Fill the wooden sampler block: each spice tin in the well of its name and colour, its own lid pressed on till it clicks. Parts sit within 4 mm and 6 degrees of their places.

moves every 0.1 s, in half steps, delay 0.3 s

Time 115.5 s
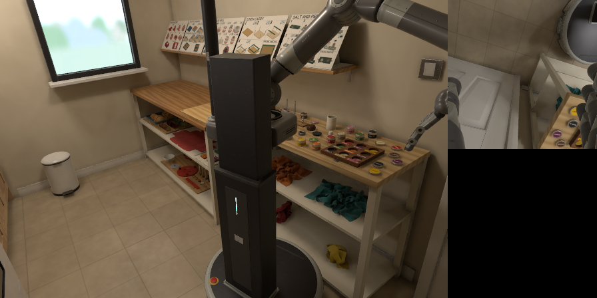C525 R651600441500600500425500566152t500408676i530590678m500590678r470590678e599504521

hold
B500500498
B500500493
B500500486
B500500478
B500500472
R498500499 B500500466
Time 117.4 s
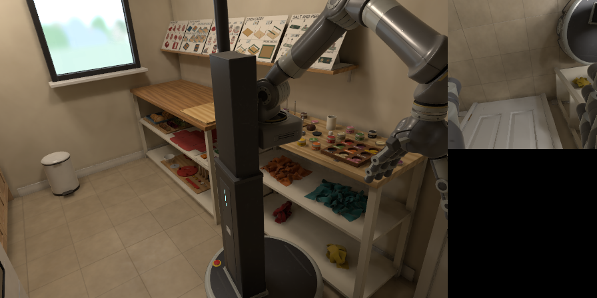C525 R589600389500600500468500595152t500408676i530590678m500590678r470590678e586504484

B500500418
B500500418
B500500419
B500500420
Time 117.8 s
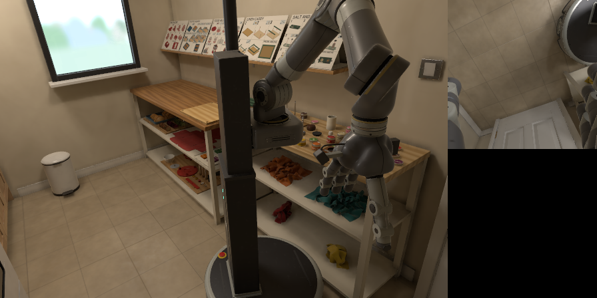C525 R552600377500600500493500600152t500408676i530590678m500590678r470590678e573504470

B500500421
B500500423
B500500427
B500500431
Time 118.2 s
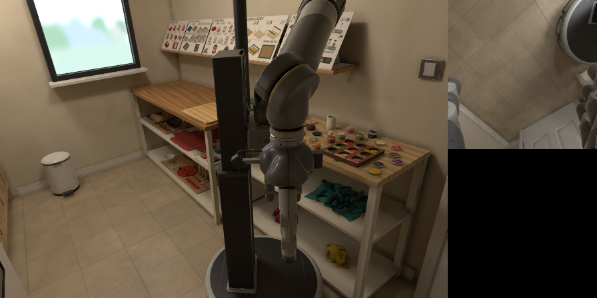C525 R514600375500600500518500598152t500408676i530590678m500590678r470590678e557504460

B500500435
R502500499 B500500439
B500500443
B500500449
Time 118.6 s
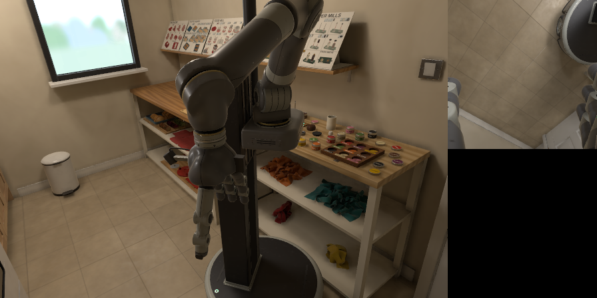C525 R481600381500600500539500592152t500408676i530590678m500590678r470590678e542504454

B500500455
B500500461
B500500468
R502500499 B500500474
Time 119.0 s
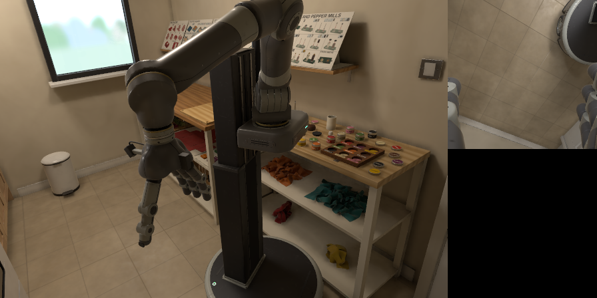C525 R460600388500600500552500586152t500408676i530590678m500590678r470590678e532504453

B500500481
B500500488
R502500499 B500500495
B494500498
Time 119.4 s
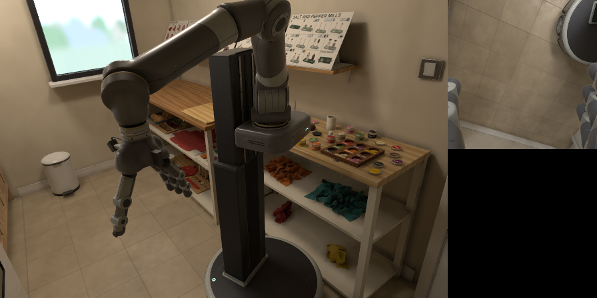C525 R448600395500600500560500580152t500408676i530590678m500590678r470590678e524504452

B483500500
R497498503 B470500500
B458500500
B448500500
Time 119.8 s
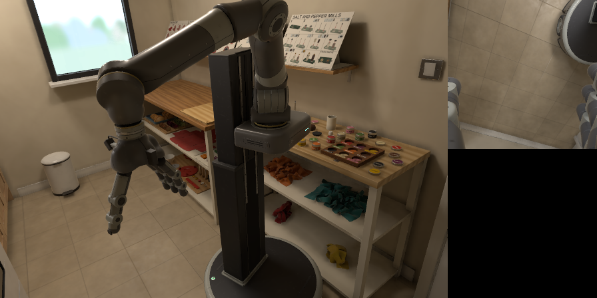C525 R445600397500600500561500579152t500408676i530590678m500590678r470590678e522504453

B442500500
B440500499
B442500499
B446500499
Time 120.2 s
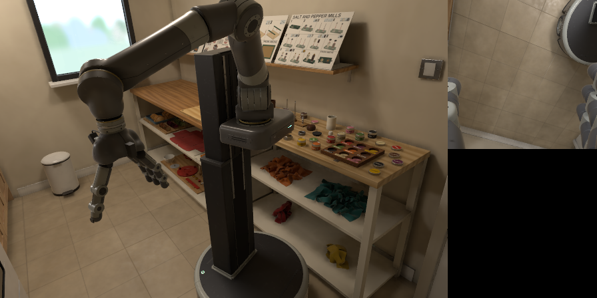C525 R429600409500600500561500579152t500408676i530590678m500590678r470590678e508504463

B454500499
R502500499 B465500499
B478500500
B491500501
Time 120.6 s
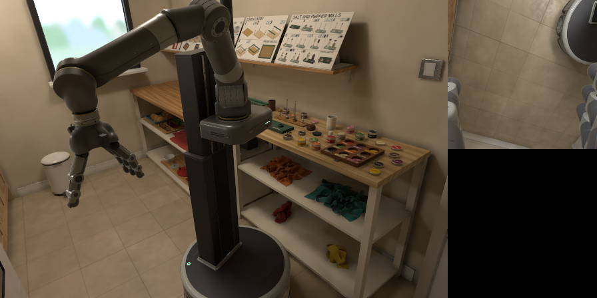C525 R406600427500600500561500579152t500408676i530590678m500590678r470590678e484504482

B499500506
B501500517
B500500530
B500500541
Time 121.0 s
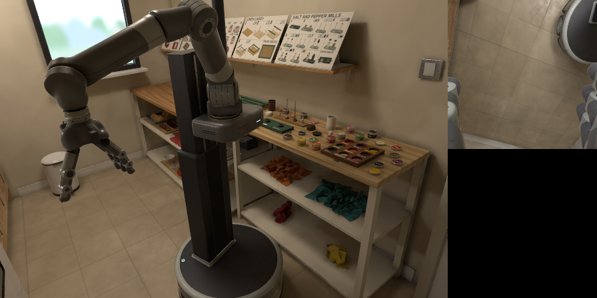C525 R403600429500600500561500579152t500408676i530590678m500590678r470590678e479504486

R502500499 B500500550
R504500499 B500500559
R504500499 B500500566
B500500571
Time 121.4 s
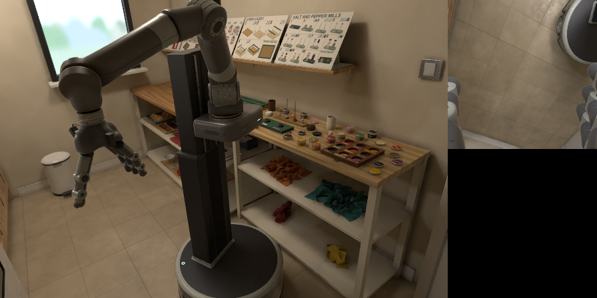C525 R419600421500600500551500586152t500408676i530590678m500590678r470590678e489504486

B500500574
B500500575
B500500575
B500500571
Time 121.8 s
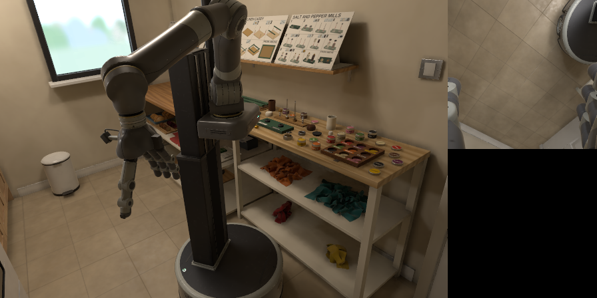C525 R451600411500600500531500595152t500408676i530590678m500590678r470590678e505504489

B500500567
B500500560
B500500552
B500500543
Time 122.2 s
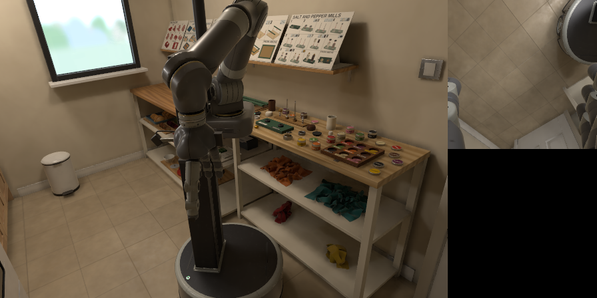C525 R481600408500600500512500599152t500408676i530590678m500590678r470590678e517504494

R498500501 B500500532
B500500520
R496500499 B500500509
hold
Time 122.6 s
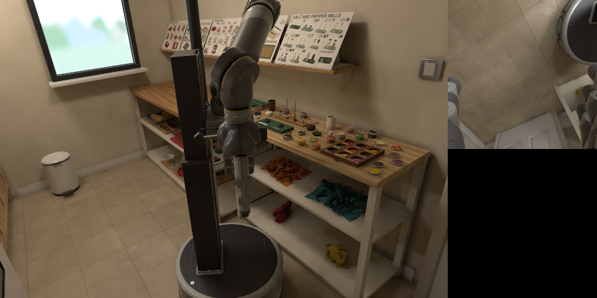C525 R504600410500600500497500600152t500408676i530590678m500590678r470590678e527504501

hold
hold
hold
hold
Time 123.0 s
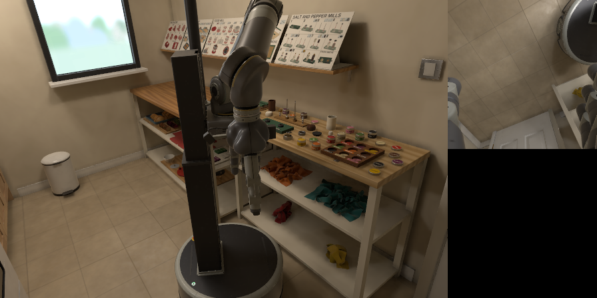C525 R508600410500600500494500600152t500408676i530590678m500590678r470590678e529504503

hold
Re499504502
R500498500e499508502
Re497512505
Re497514505
Re497516505
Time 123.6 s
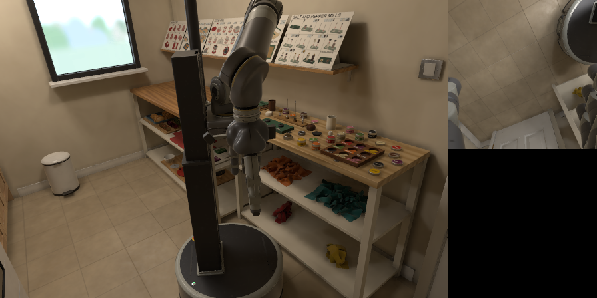C525 R508600410500600500494500600152t500408676i530590678m500590678r470590678e529504503

Re495518506
Re495520506
Re495522506
Re495526506
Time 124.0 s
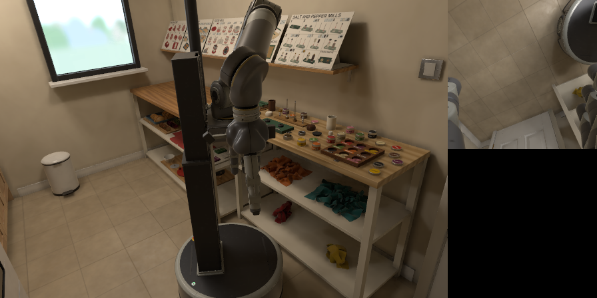C525 R508600410500600500494500600152t500408676i530590678m500590678r470590678e528507504

Re495528506
R501498502e494530506
R500498500e494532506
Re493534504
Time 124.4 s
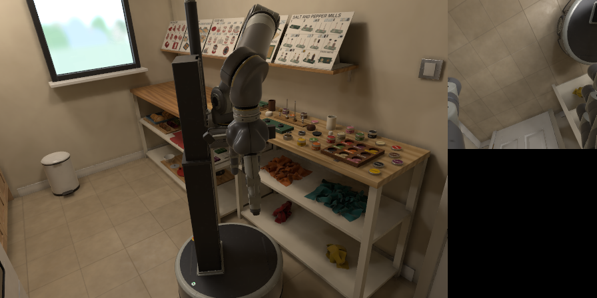C525 R508600410500600500494500600152t500408676i530590678m500590678r470590678e527514506

Re493534504
Re493534504
Re493534504
Re492536502
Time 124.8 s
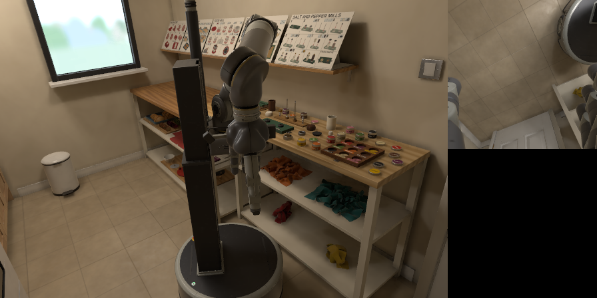C525 R508600410500600500494500600152t500408676i530590678m500590678r470590678e526519507

Re494538502
Re494538500
Re492538500
Re492538500
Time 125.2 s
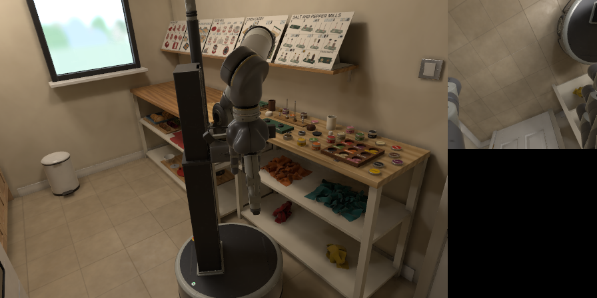C525 R508600410500600500494500600152t500408676i530590678m500590678r470590678e524529508

Re493538498
Re493538498
Re493540496
R498500501e493540496
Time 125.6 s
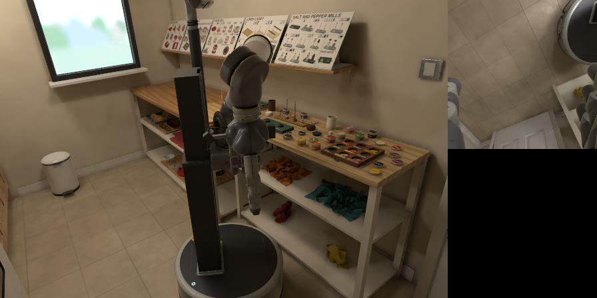C525 R508600410500600500494500600152t500408676i530590678m500590678r470590678e523538508

Re492540494
Re492540494
Re491542492
Re489544493
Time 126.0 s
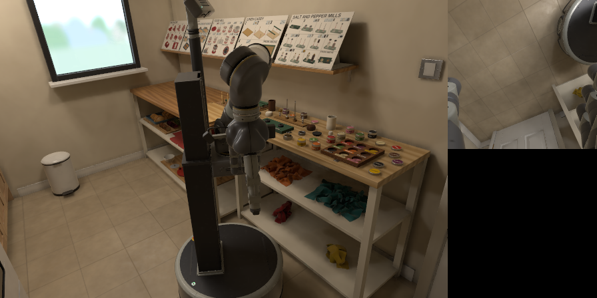C525 R507600410500600500494500600152t500408676i530590678m500590678r470590678e521546507

R500502500e491538492
Re493530492
Re494524494
Re494522495
